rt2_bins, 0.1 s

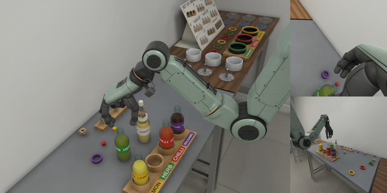R 516 259 208, -1 0 -100, 82 57 -1, 50, tips 20 21 148, 31 90 150, 8 90 150, -14 49 79. Base. Camera -27 702 810, 56 -58 -59, -75 -66 -6

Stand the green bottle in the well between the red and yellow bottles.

0 135 125 121 128 128 127 144 128 128 128 128 128 128 128 128 128 128 128 128 128 128 128
